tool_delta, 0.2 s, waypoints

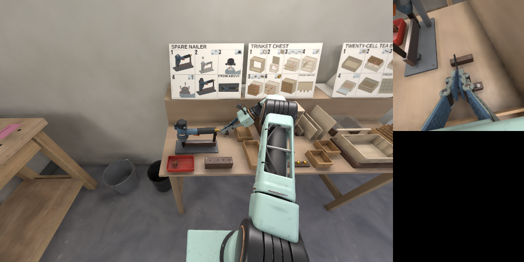R 176 622 645, -71 70 -1, -1 0 100, 3. Base. Camera 1472, 0 70 72, 100 0 0

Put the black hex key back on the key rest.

R500500500500500500497 B500500500
